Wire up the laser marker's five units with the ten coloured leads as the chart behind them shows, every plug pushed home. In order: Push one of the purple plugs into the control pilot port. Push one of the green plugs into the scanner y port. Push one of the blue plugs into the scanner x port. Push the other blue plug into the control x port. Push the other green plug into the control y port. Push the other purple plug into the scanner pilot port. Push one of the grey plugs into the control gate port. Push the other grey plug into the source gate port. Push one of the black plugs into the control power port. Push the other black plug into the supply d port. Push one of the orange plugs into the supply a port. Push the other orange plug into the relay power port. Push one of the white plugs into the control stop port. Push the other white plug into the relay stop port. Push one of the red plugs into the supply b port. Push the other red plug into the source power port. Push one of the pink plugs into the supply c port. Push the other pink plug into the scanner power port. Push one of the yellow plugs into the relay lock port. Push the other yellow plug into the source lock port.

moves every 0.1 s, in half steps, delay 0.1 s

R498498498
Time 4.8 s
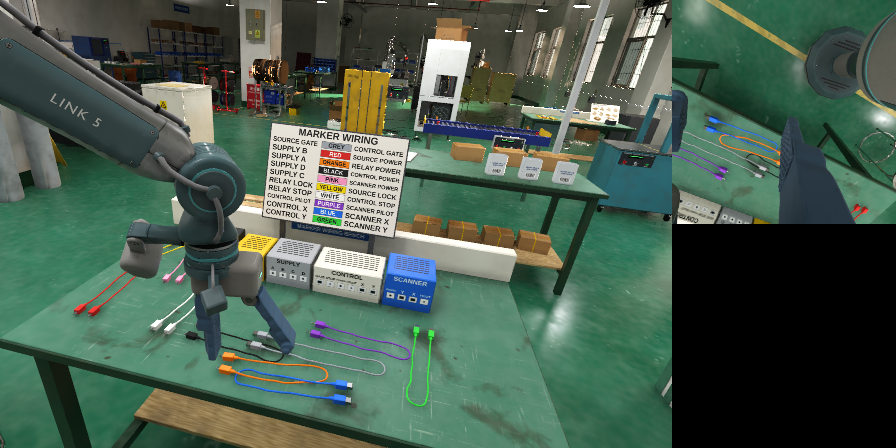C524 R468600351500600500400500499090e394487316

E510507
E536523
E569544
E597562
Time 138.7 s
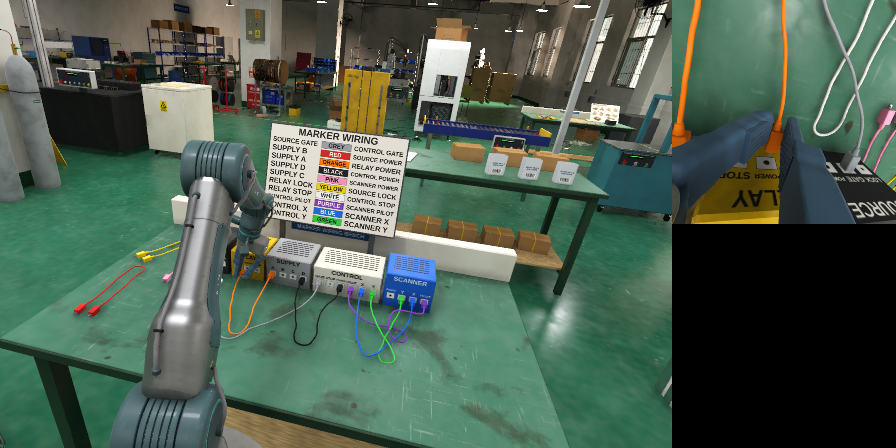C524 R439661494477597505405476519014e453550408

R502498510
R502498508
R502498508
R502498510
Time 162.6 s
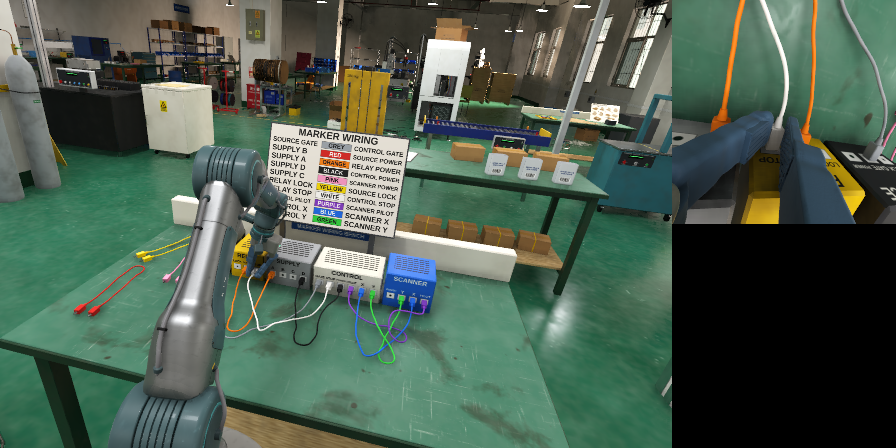C524 R448661497476597503405476520014e457553411

R499496504
R498496499
R497496495
hold
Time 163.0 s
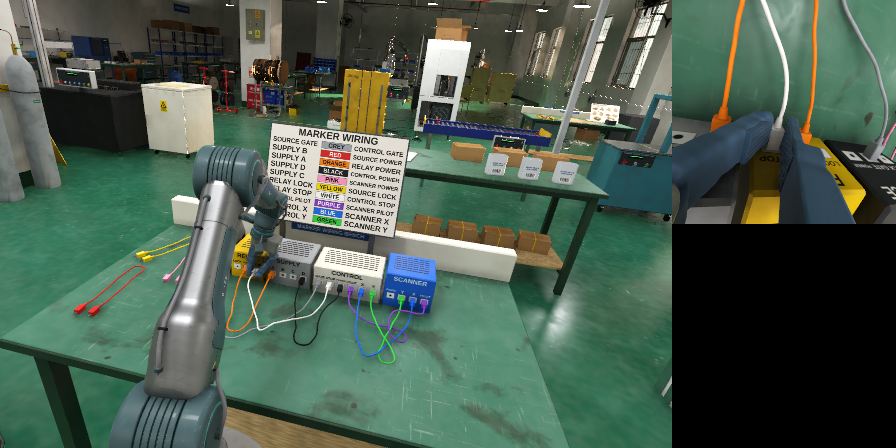C524 R448661497476597504405476520014e457552410

hold
R498496500
R499496504500500500510
R499496504500500500504
hold
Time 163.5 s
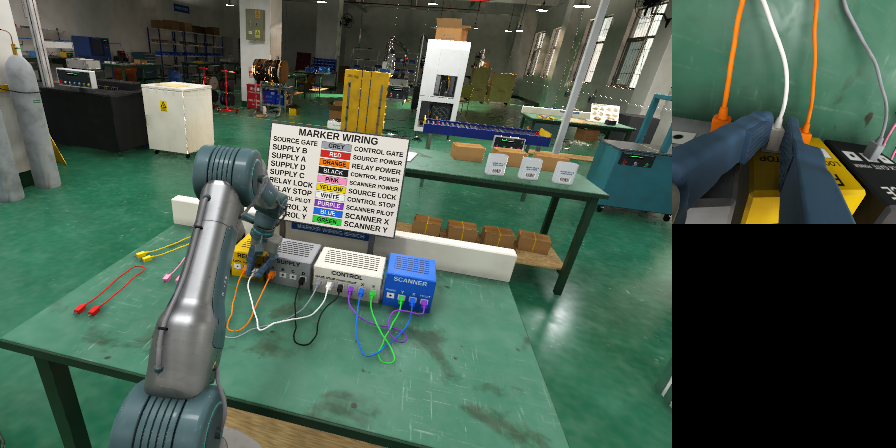C524 R448661498476597504405476520015e457552411

R498496500
R497494495
R496482493
R496468491502498500503
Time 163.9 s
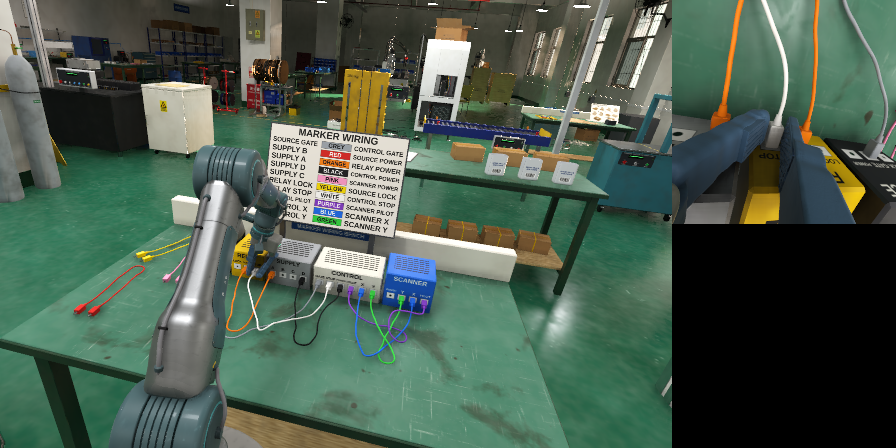C524 R448660498476597504405476520018e457551410

R490448482502490500500
R477436470500478500500
R445442458500456500500
R415460450500434502500
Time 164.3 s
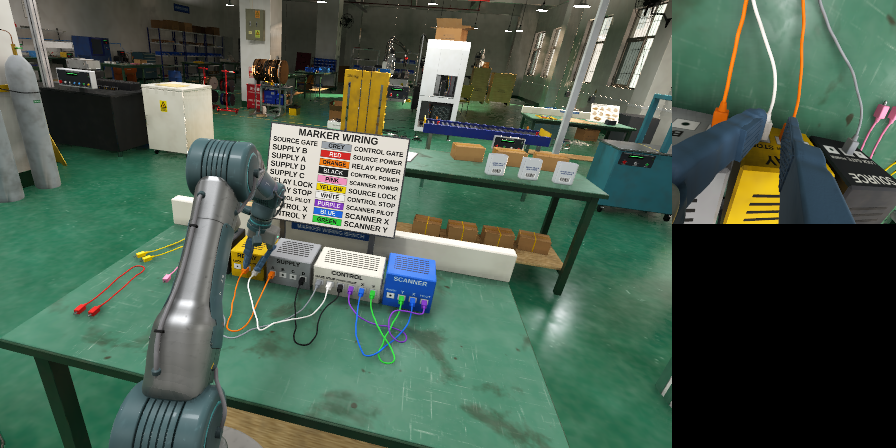C524 R444649493476597502403476509021e454546404

R403480452498422502500
R407490455498418502500
R411496457498414502500
R415498458499412502500
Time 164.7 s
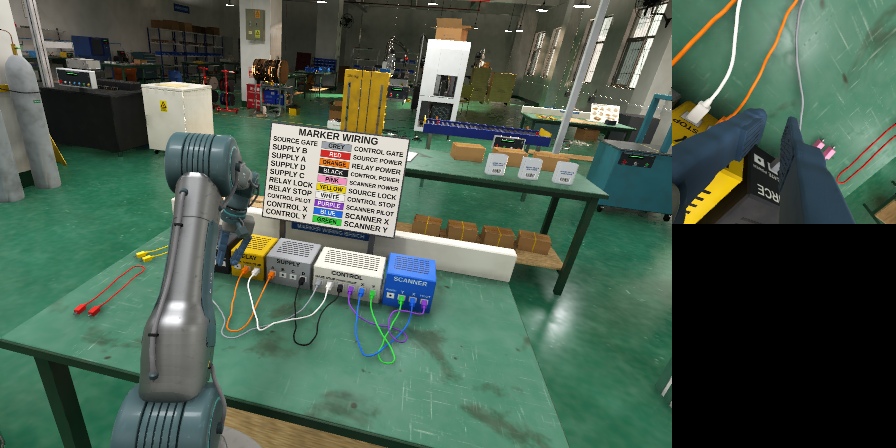C524 R425646484478597489414475455021e445546403

R418498461499412502500
R424498463499412502500
R425498465498412501500
R427498465498412501500
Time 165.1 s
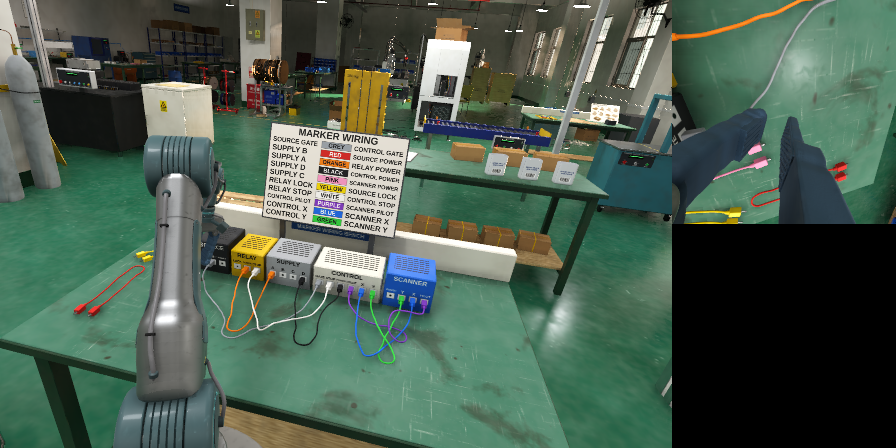C524 R408646476489597477459475412021e435548405

R427498465498412501500
R429496467500412500500
R428498468500412500500
R425498468498412500500
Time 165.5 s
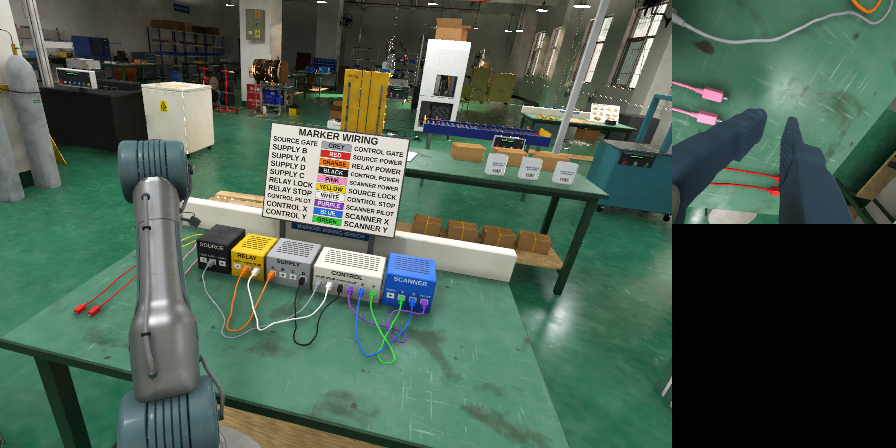C524 R392646470506597475520474406021e423551403

R424498467498414499500
R421496466500414500500
R416498464500414500500
R411500464500416500500
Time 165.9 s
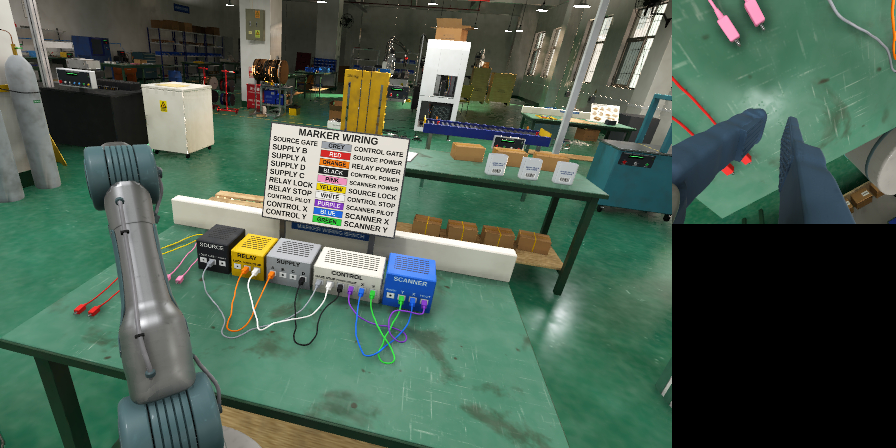C524 R375646463521596482573473437021e411553399

R405504463500422500500
R406508464500430500500
R426518469501452502500
R451524477500474502500
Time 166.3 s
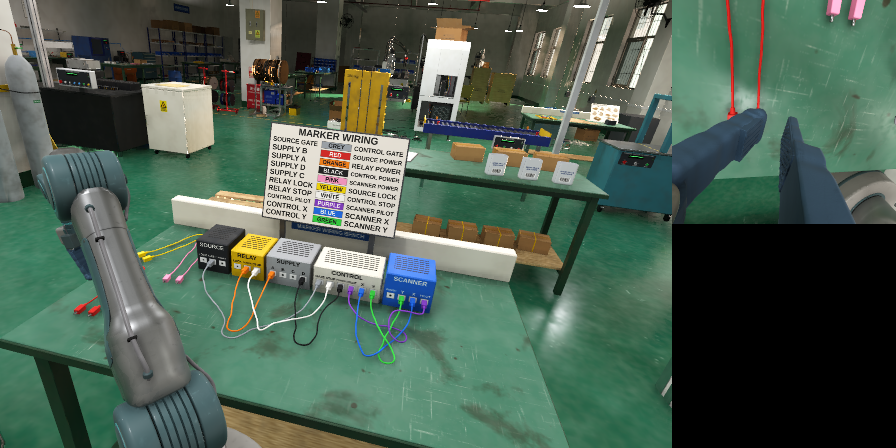C524 R355648456528596495595472484021e399557393

R478516490500490502500
R493506495
R502498498
hold
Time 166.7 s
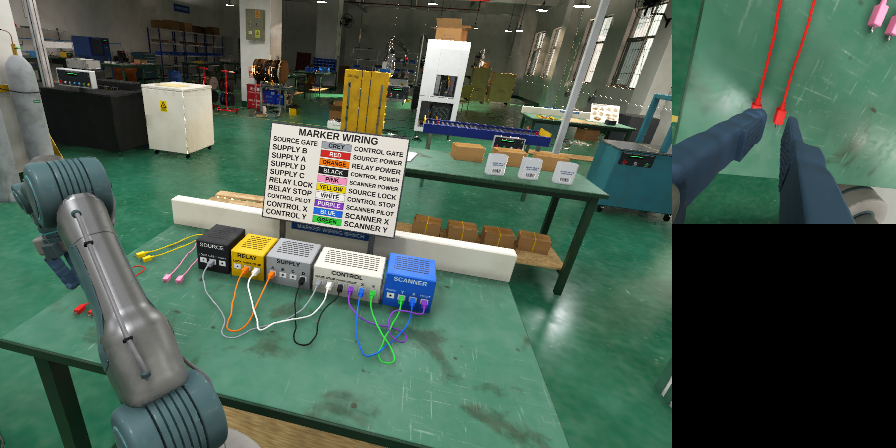C524 R350651454528596497596472491021e397558393

R504498498
R514510498
R524526497
R533542494
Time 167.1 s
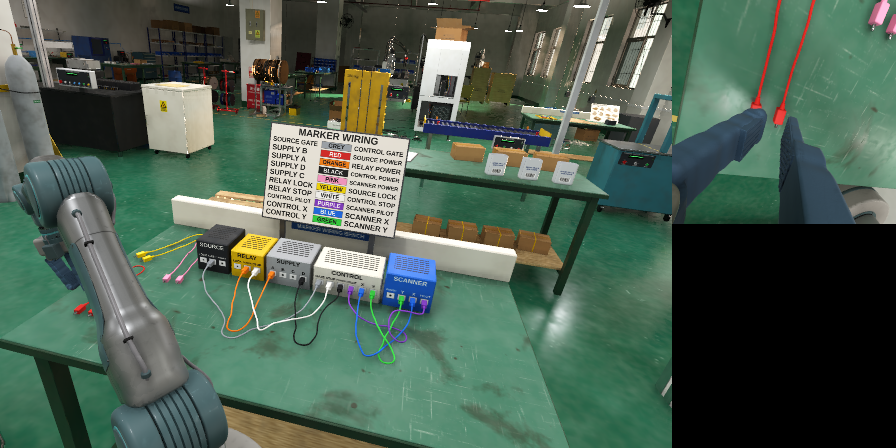C524 R351653454527596497596473491021e398557393

R535550493
R526544495
R510534497
R502526498
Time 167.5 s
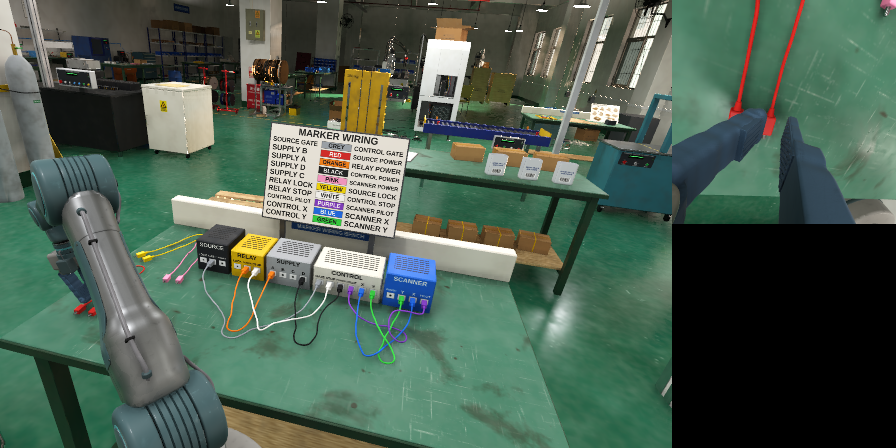C524 R357662453527596497596473491021e399557394

R500522498
R500516498
R500510498
R500506498
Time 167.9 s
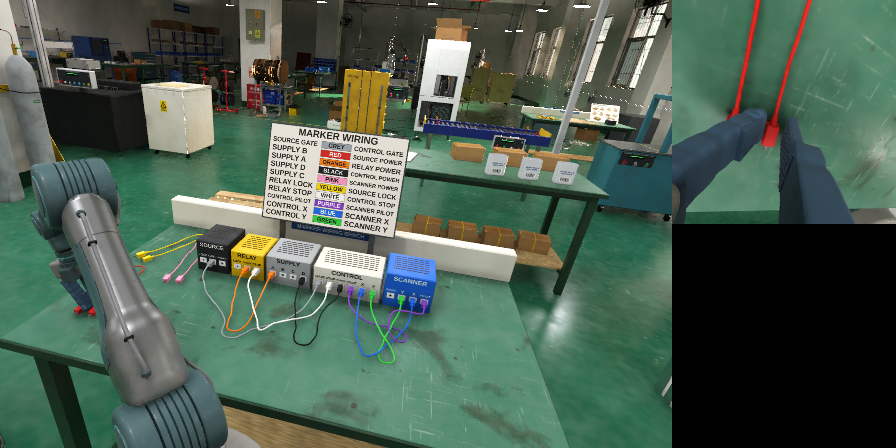C524 R357667453527596497596472491021e398559395

R498504498
hold
hold
R500500498500500500480
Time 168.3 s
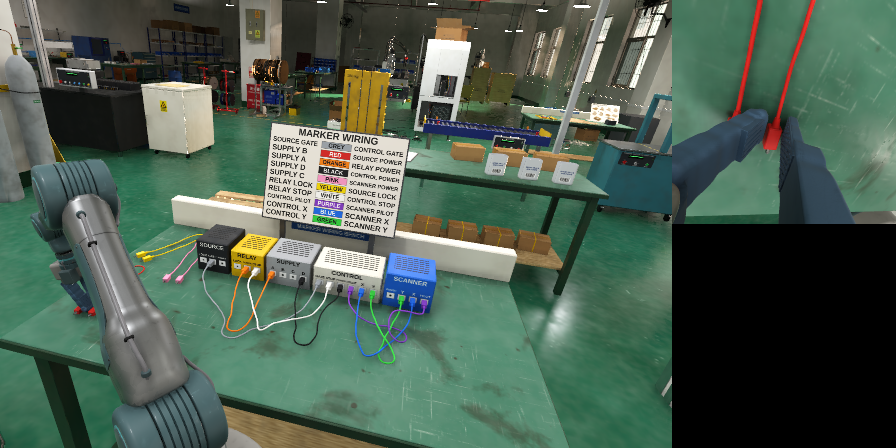C524 R356668453527596497596473491019e398559395

hold
hold
hold
hold
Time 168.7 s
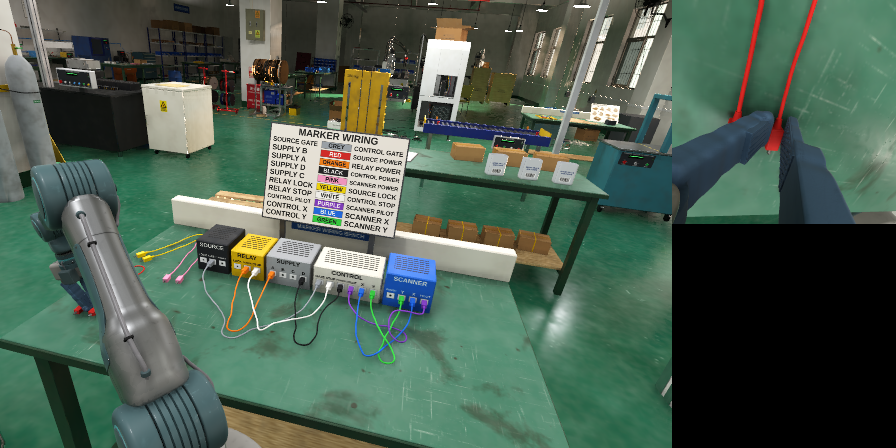C524 R356668453527596497596473491013e398560395

hold
R504474498500502500500
R507444495500506500500
R524414483500522500500
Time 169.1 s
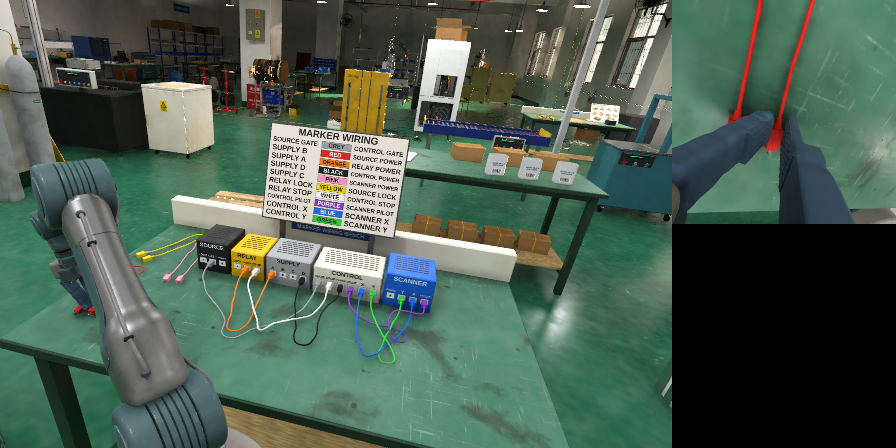C524 R357663453527596497596473489013e399557394

R544400467500540500500
R564402455500554500500
R576412447498564501500
R583424443498570501500
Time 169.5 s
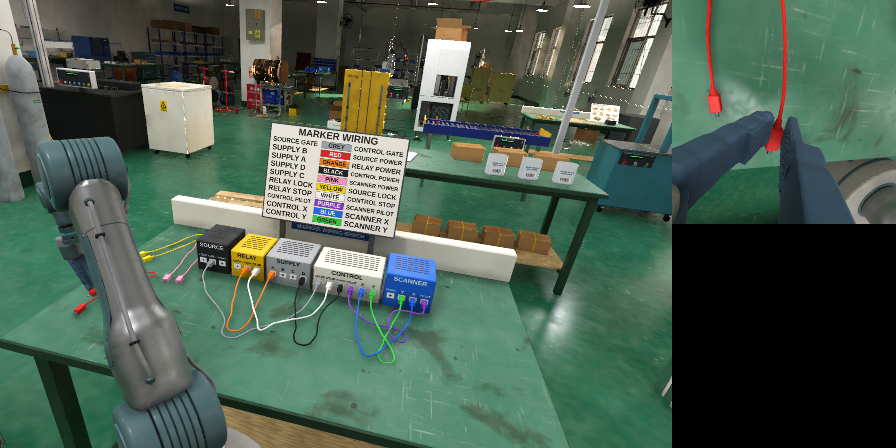C524 R368644445523597488586474456013e411544386

R587432447497576499500
R595446457497580500500
R602460470499582499500
R606476485498582499500
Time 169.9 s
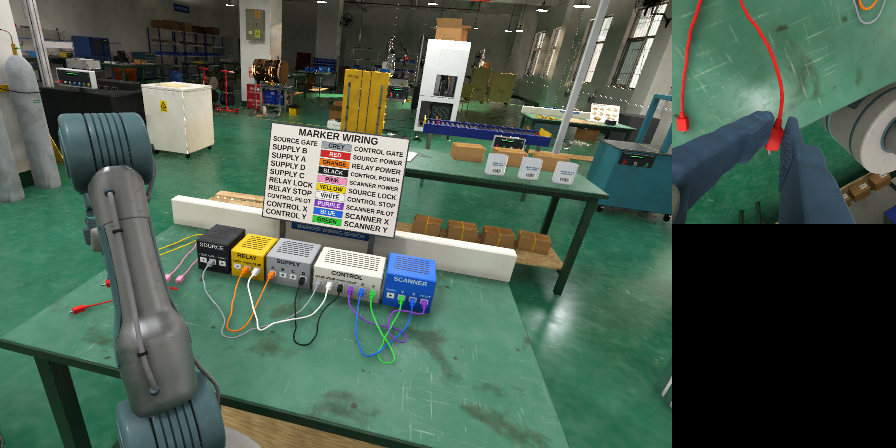C524 R387633436513597478549474417013e428534377

R607490499498582499500
R607502511500584500500
R605506515500584498500
R603508516502582498500
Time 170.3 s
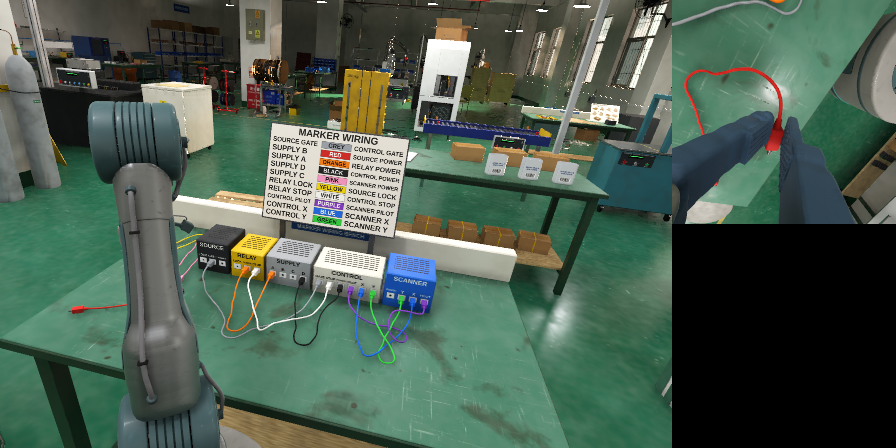C524 R409633437497596474492474404013e441530373

R603510518502582498500
R601510522501582498500
R601512530501582497500
R598518542501582497500
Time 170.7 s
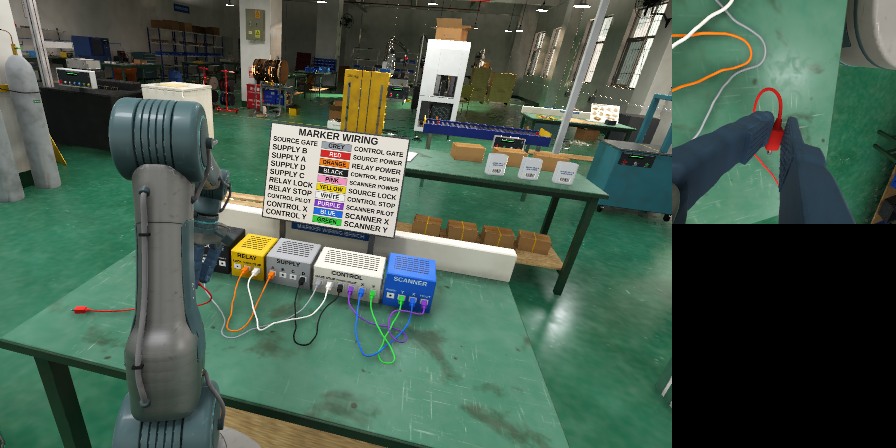C524 R431635442483597480438474426013e449528371

R596524554501580499500
R589530569501578498500
R580532579502576497500
R574536591502572496500
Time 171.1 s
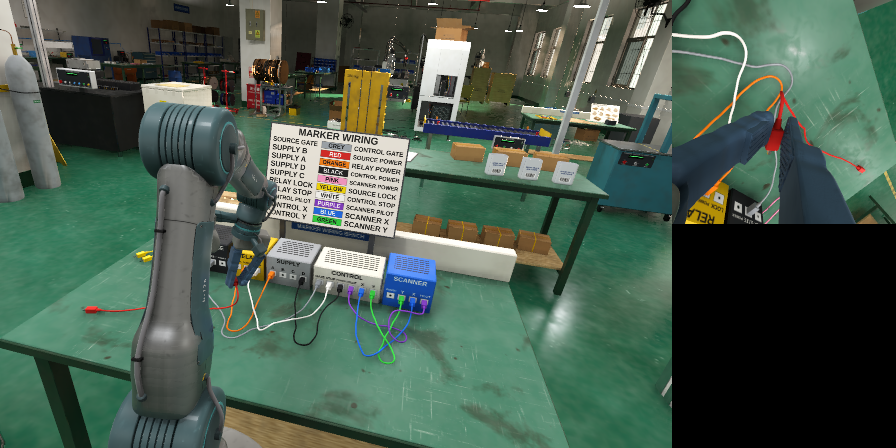C524 R450642456476597492407474472013e457531379

R570540594503566497500
R568546596502560498500
R562550593502550498500
R543554574502530498500
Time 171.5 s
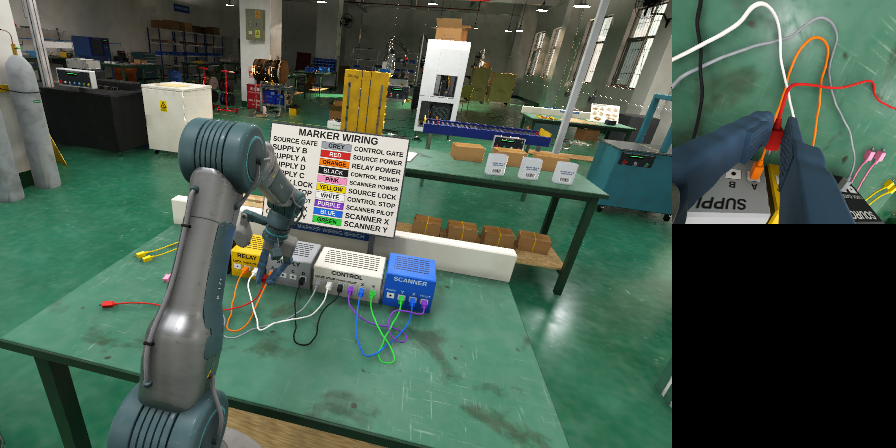C524 R466653478475597503405475517013e463539393

R522550553504512497500
R507534539
R503516530
R500504516
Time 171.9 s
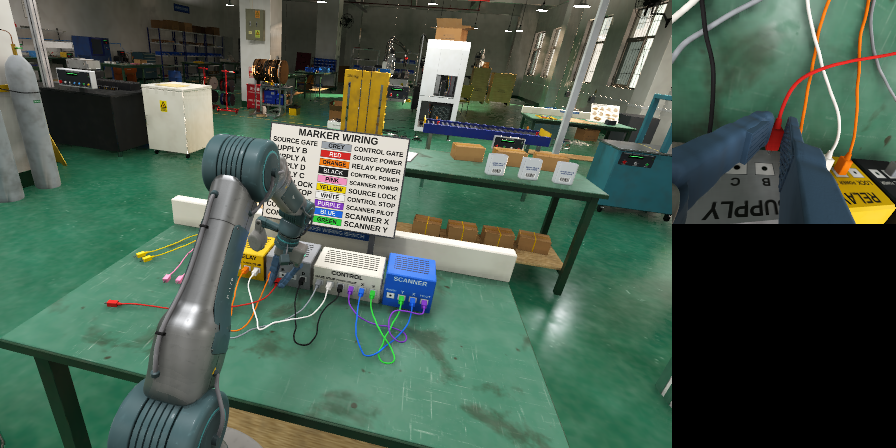C524 R468660485476597505405476520013e466546402

hold
R498498499500500500500
hold
hold
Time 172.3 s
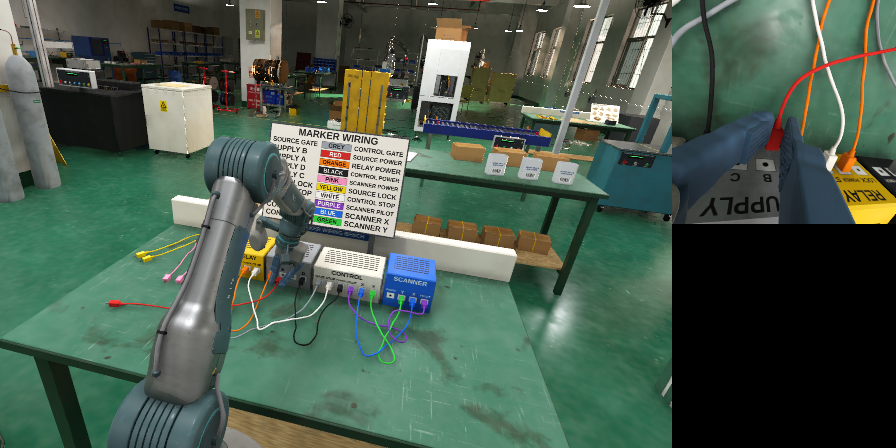C524 R468660486476597505405476520013e466546403

R499498502
R499498504
R499500506
R499498506
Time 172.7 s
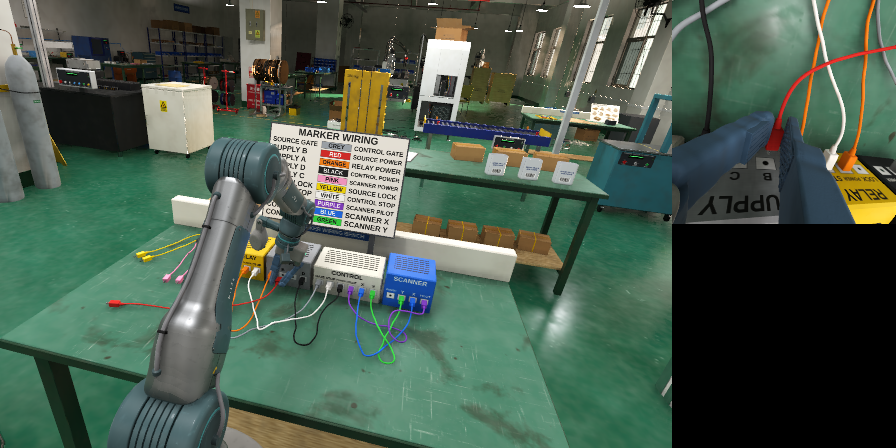C524 R468660487476597505405476520013e466547404

R499498506
R501498506
R502498508
R502498510
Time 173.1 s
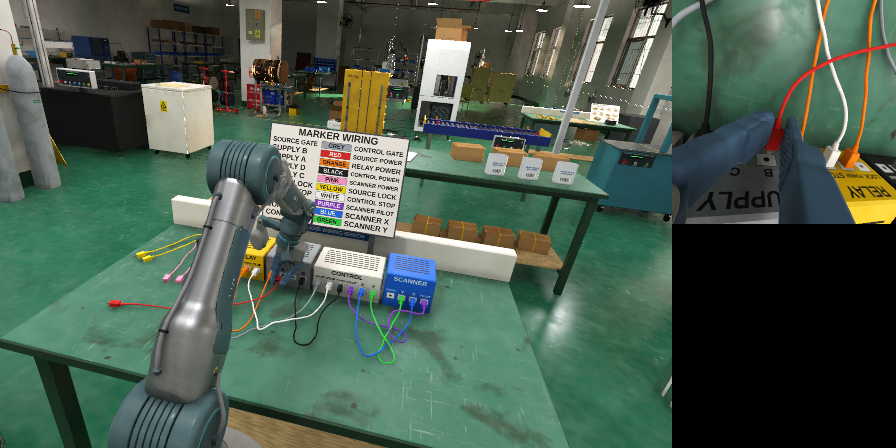C524 R468660489476597505405476520013e466548405

R500498510
R500498508
R502496508
R500498510
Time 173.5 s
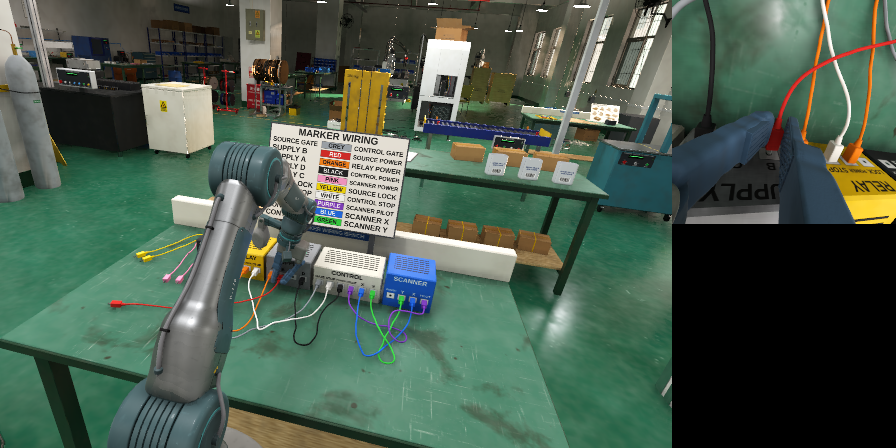C524 R469660491476597505405476520013e466549406

R501498512
R501498514
R502498516
R502498518
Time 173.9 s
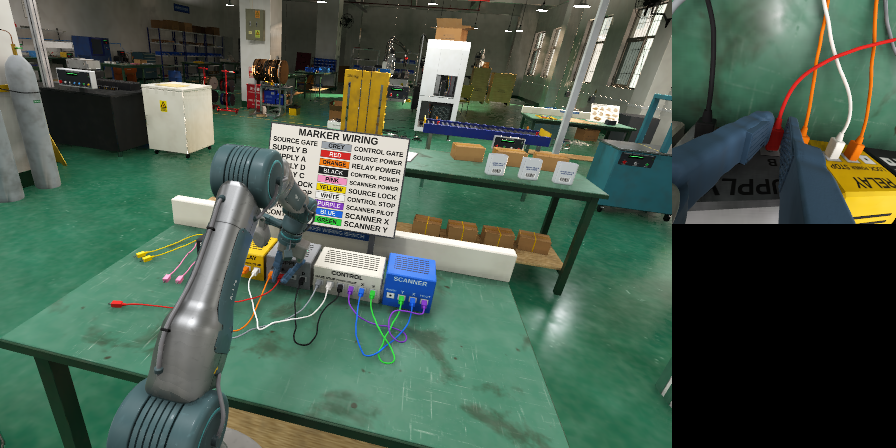C524 R469660492476597504405476520013e467551408

R500498510
R499498502
R498498499
R497498495
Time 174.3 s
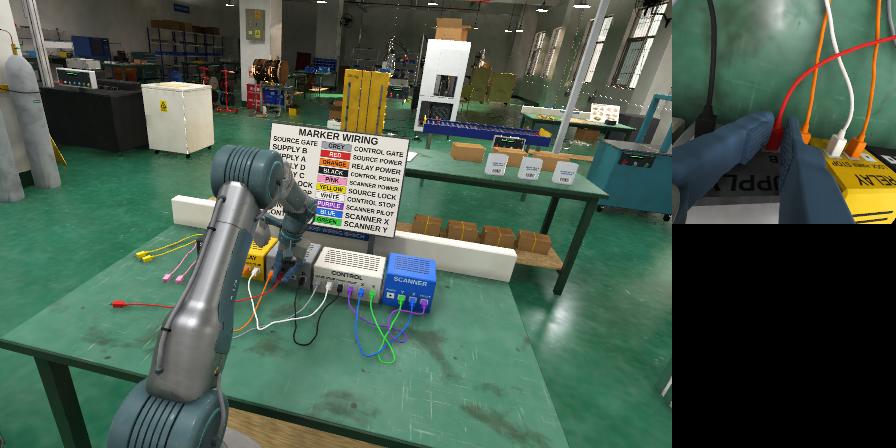C524 R469660492476597505405476520013e467550408

hold
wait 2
R498496499
R499496502498500500510
R499498504500500500504
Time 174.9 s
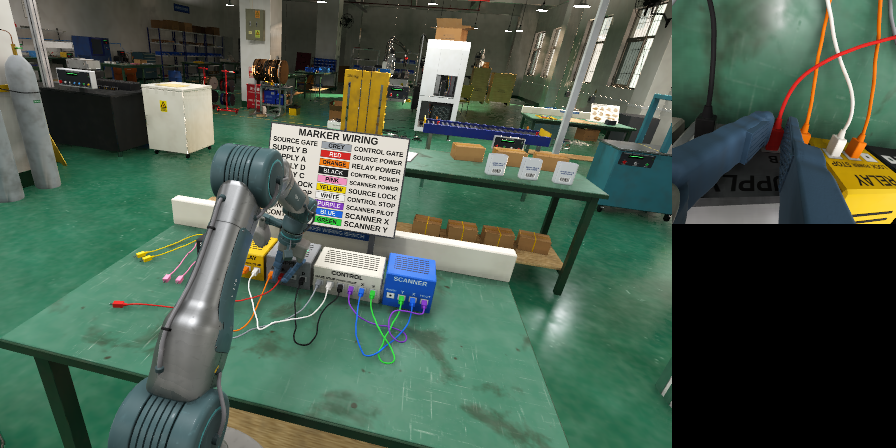C524 R469660492476597505405476520013e467550408

R499498502
R499496496
R498492492
R496482493
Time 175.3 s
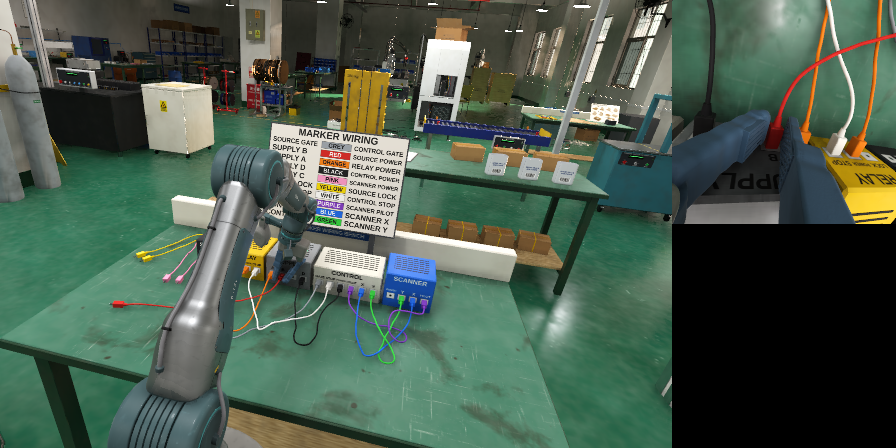C524 R469660493476597505405476520017e467550407

R496470493500498500504
R488450484500494500500
R473438473500488500500
R439444466500474500500
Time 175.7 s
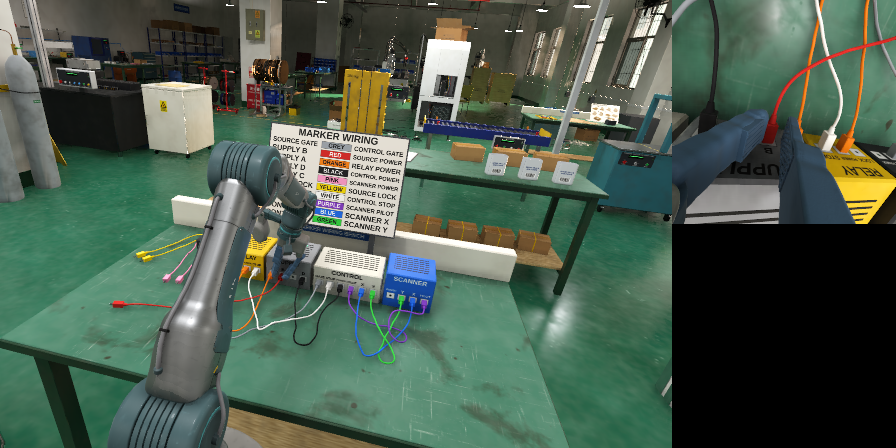C524 R467653491476597504404476517021e465546402

R405462461498458500500
R386480463498448500500
R382490465500442502500
R384496466500438502500
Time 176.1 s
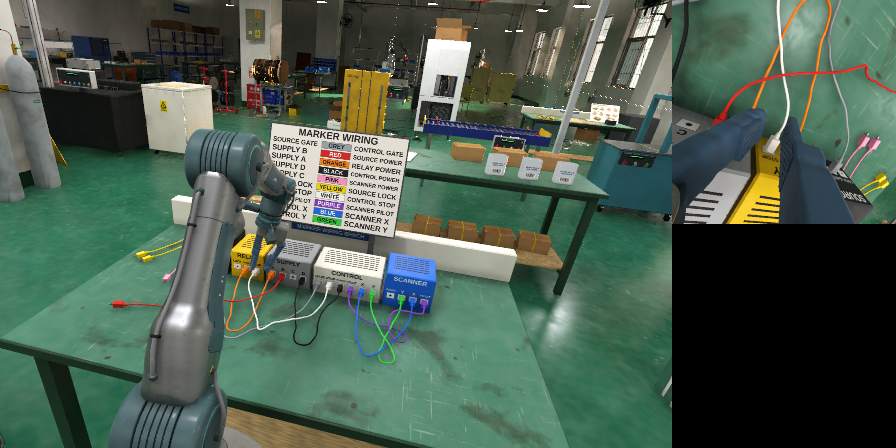C524 R448646483476597497404476487021e455542399

R386498467500434502500
R388498468497432503500
R390498468498430504500
R391498469498430503500
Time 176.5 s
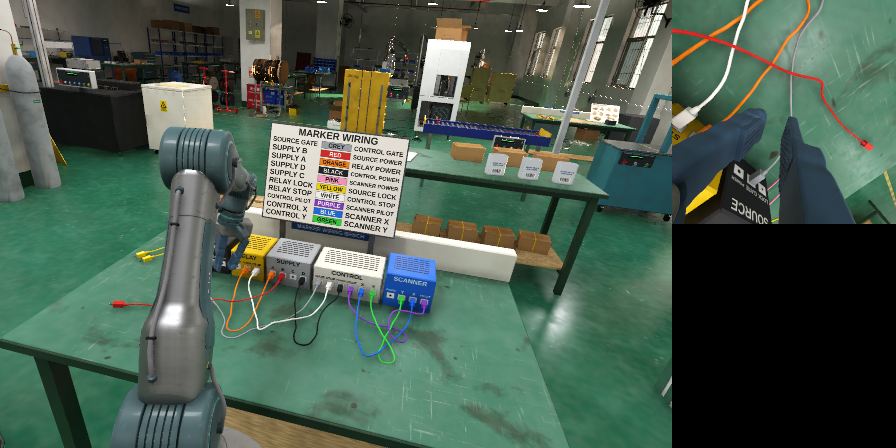C524 R424646477480597485421475444021e445543400

R392496470499430502500
R391498470499432501500
R390498468498434501500
R389498468499438503500
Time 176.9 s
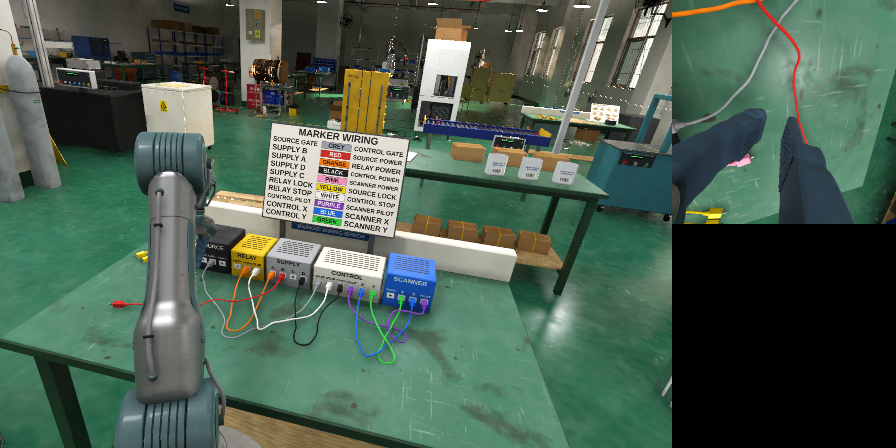C524 R401646471489597476459474413021e432547402

R389498469499442503500
R391500470498450501500
R395504471498458500500
R415510476498470502500
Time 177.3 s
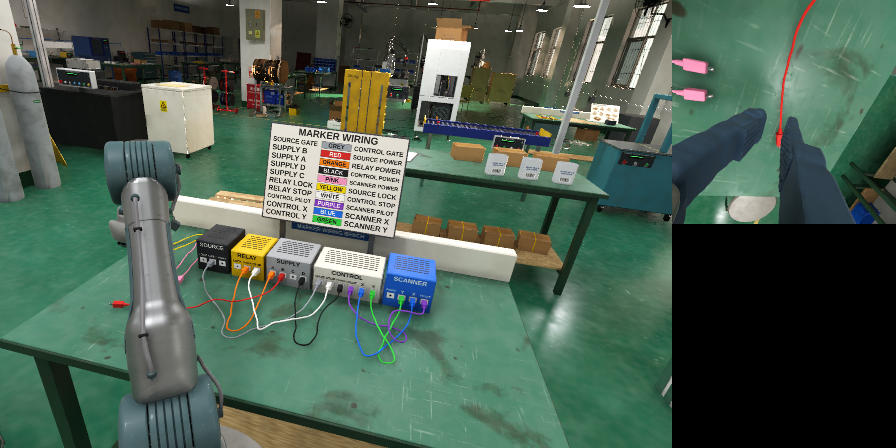C524 R377646465500596473497473404021e417553403

R443514481500484502500
R474510489
R492502496500500502500
hold
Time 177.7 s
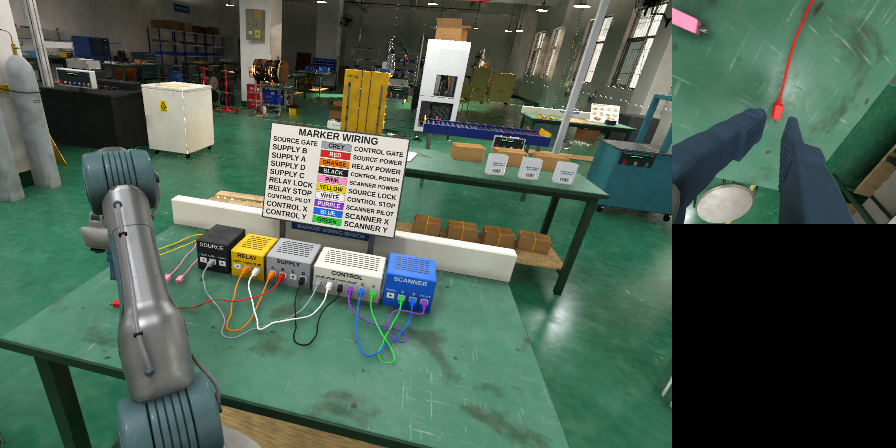C524 R366649462503596473507473404021e413556403

hold
R507514488500498500500
R509532480500494500500
R511550473500492500500
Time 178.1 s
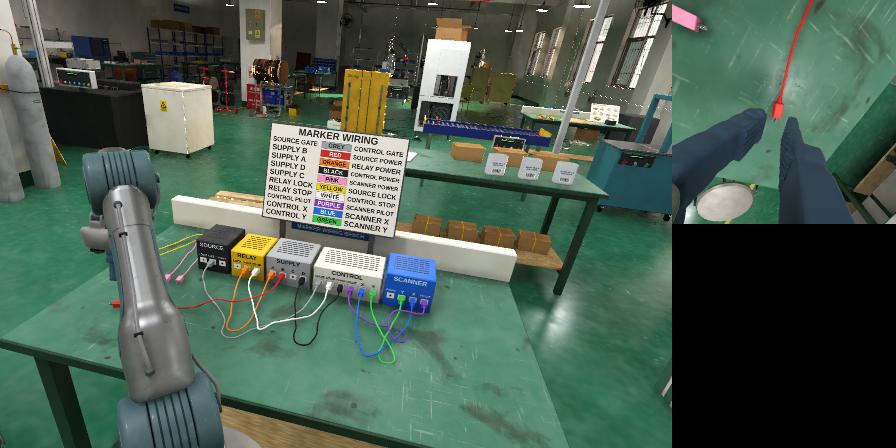C524 R367652460503596472509472404021e412556403

R512558471502490500500
R510552479502492500500
R505538490
R504528500
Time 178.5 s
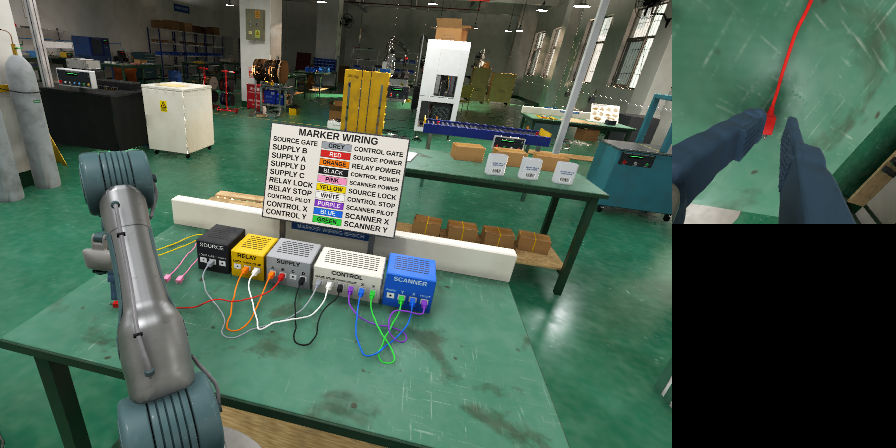C524 R368663456504596473514473405021e411556403

R502522500
R502516500500500502500
R502512500
R502506500
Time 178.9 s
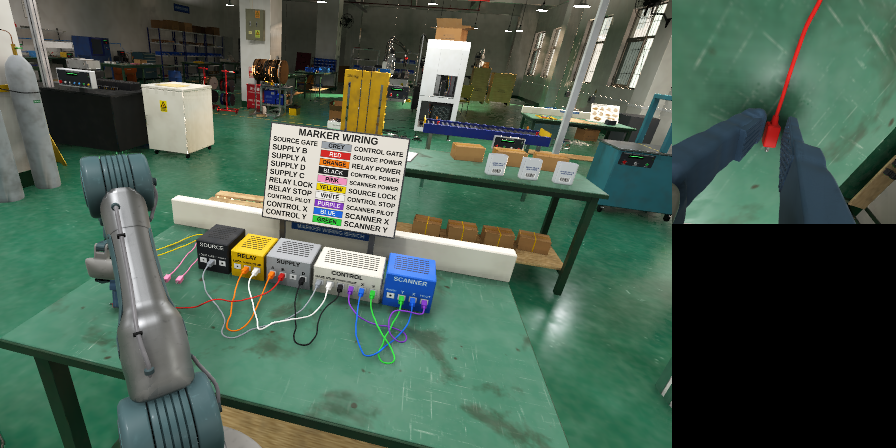C524 R368668457504596473515472405021e411558404

R500502500
R500498500
R502498500500500500479
hold
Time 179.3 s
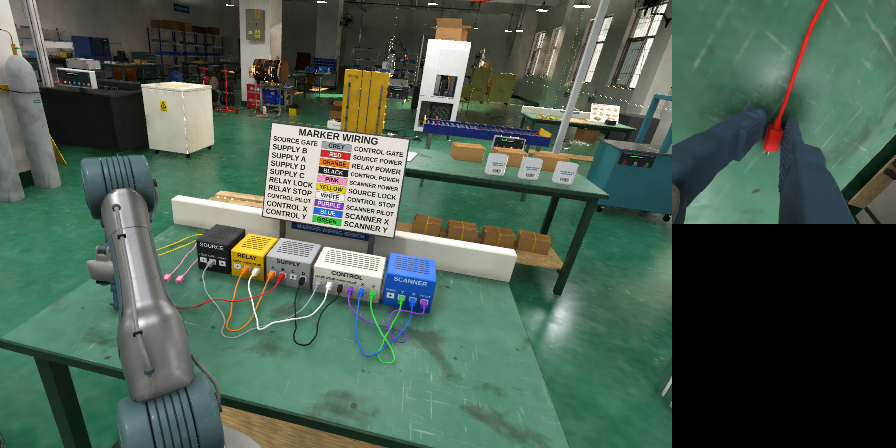C524 R368668457504596473514472405021e411559405

hold
hold
hold
hold
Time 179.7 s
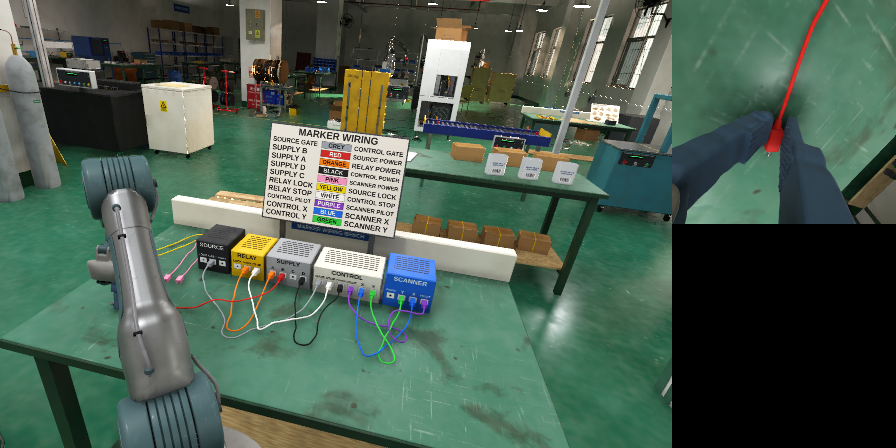C524 R368669457504596473514472405014e411559405

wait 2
R502474498
R506452501500504500500
R523434511502526500500
R544434525500552498500
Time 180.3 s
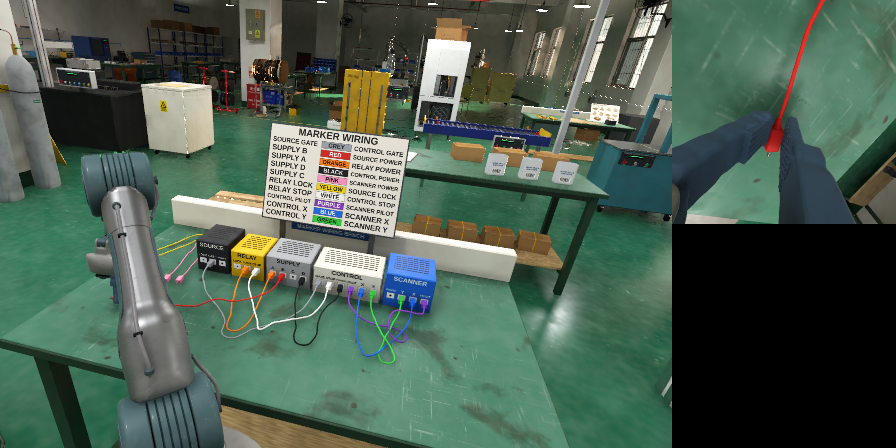C524 R370661458502596473507473404014e413555403

R559448535500568498500
R565470540500576498500
R565484540502580498500
R564488541501580497500
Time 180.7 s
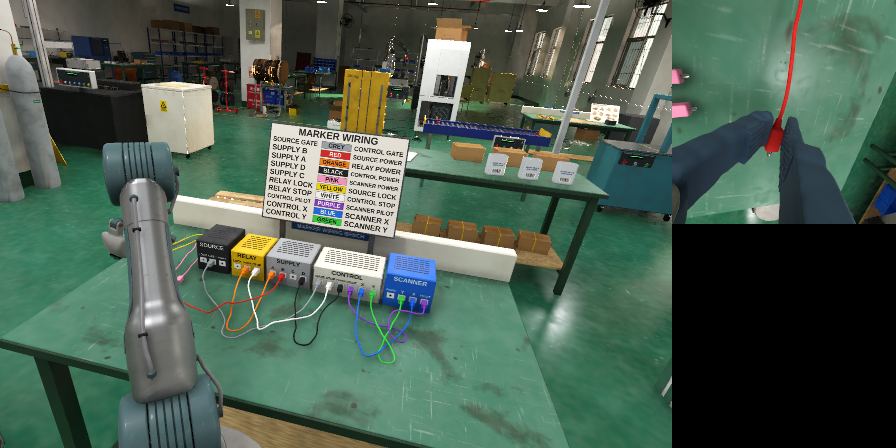C524 R383653467489596476456473414014e425550403

R562492539501580497500
R562494539500582497500
R562494539500582497500
R565494540500580497500
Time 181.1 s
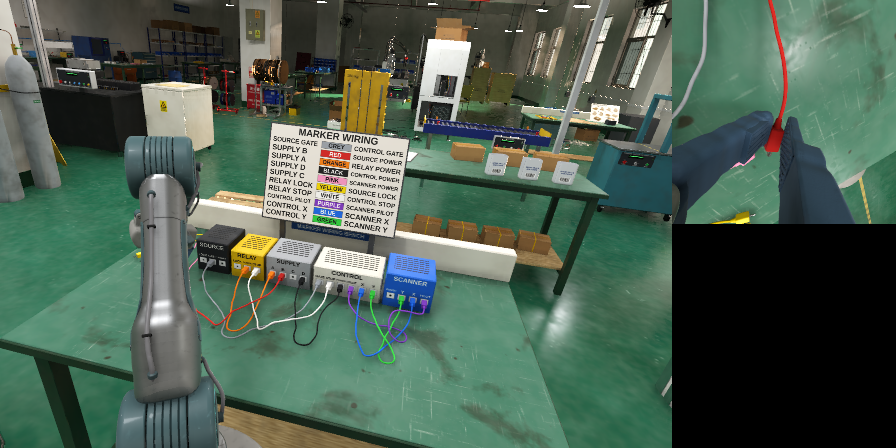C524 R395653475479597485415474454014e434547403

R569494545501580498500
R573498546501578498500
R574508552498568498500
R570518555498556498500
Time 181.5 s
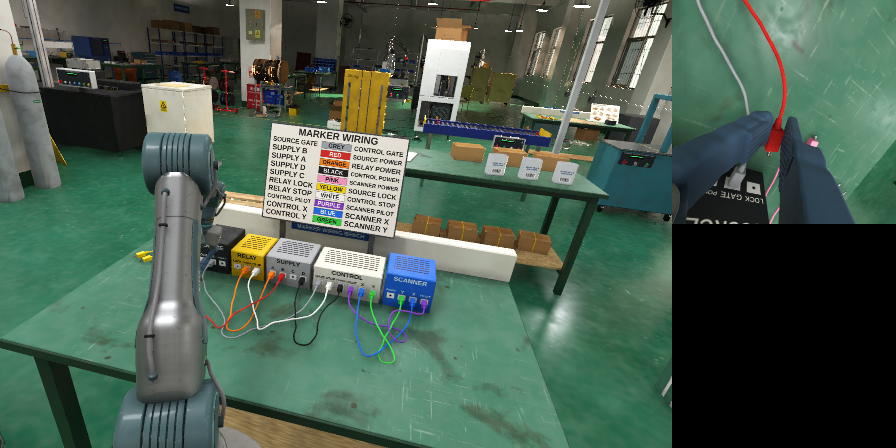C524 R410653485475597497403475506014e441546403

R548530548500534498500
R522534535
R506526527
R503512522
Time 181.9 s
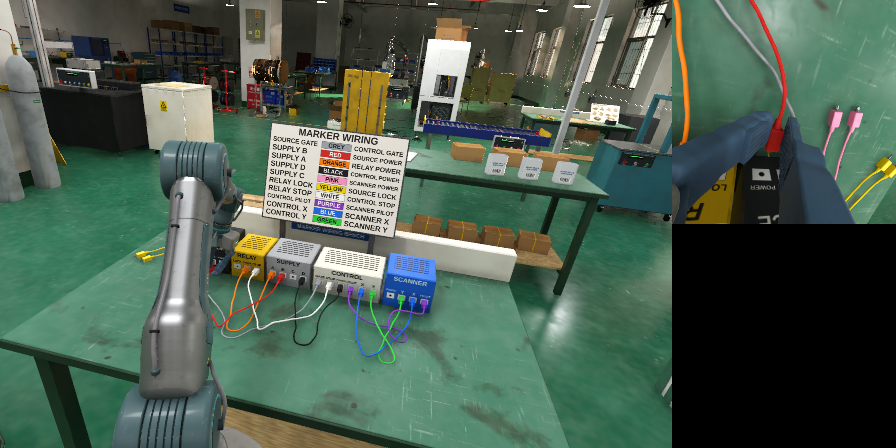C524 R417660494476597500405476521014e443551410

R503502514
hold
R501498498
hold
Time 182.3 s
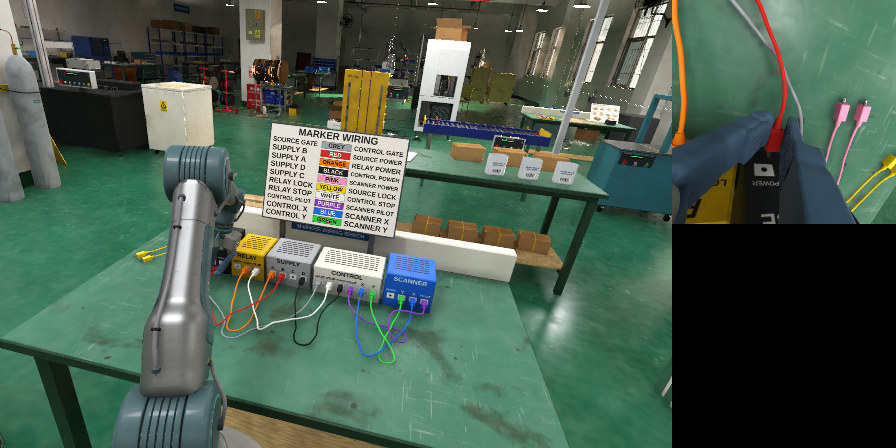C524 R417660496476597501405476520014e443553411

hold
R501498504
R502498508
R502498510
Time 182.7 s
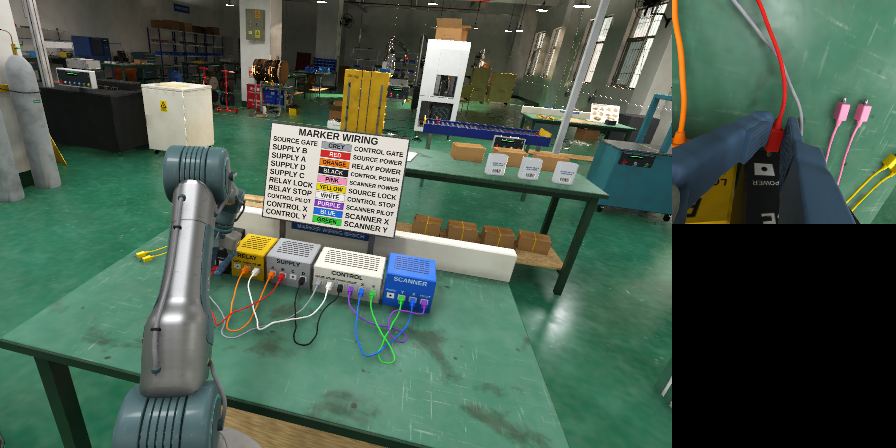C524 R417661497476597501405476520014e443553412

R502498508
R502498508
R502498510499500502500
R504498509
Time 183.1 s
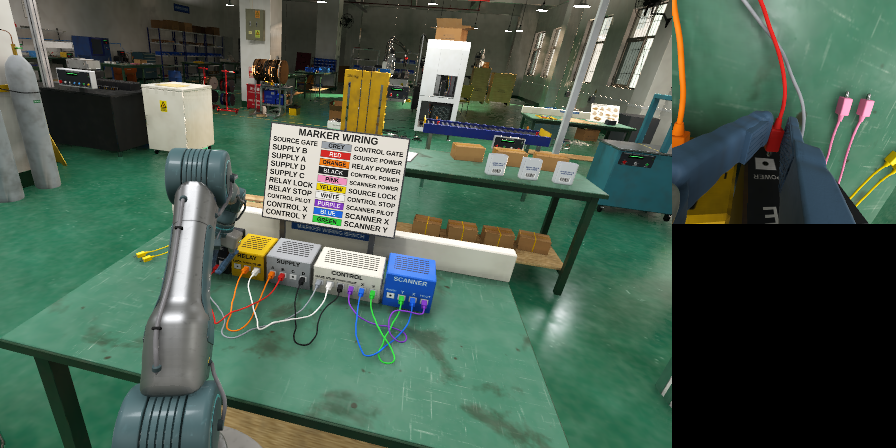C524 R418661499475597500405476520014e444555413

R504498507
R502496510
R502496510
R504498509
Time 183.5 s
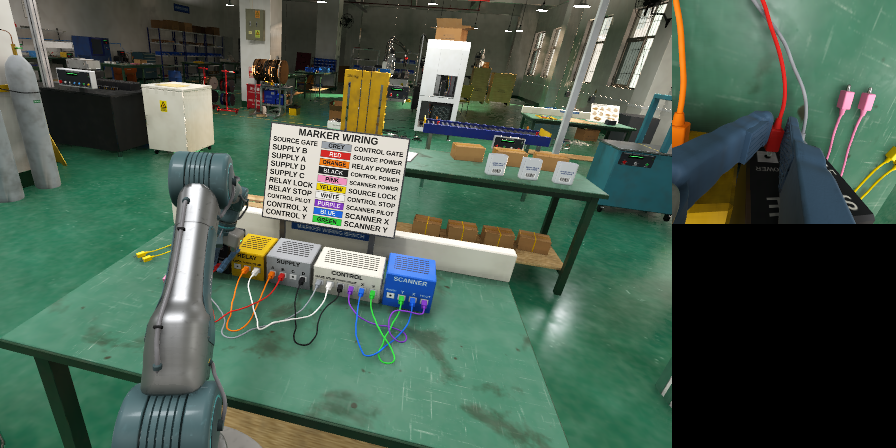C524 R418661501475597500405476521014e444557415

R502496510502500500500
R503498512
R503498514
R504496516
